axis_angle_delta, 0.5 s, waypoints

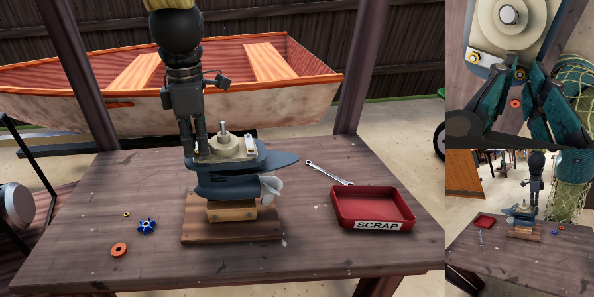R 655 -167 264, 0 0 -100, -96 -28 -1, 19. Base. Camera 236 -330 553, 80 20 -56, 20 -98 -7

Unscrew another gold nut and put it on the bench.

position: 0.1 -0.1 -0.7; rotation: 0.00 0.01 -1.00 60.0
base: 0.0 0.0 0.0
